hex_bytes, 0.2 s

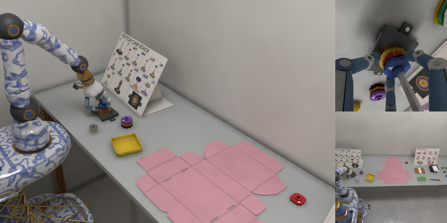R -297 888 1427, 25 95 21, 74 -33 59, 52, tips 0 -31 145, 31 17 146, -32 17 146. Base. Camera 1719, 1 54 84, 100 -2 0

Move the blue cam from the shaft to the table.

8008087F5800800800BE9800800800800800800800800800800800800
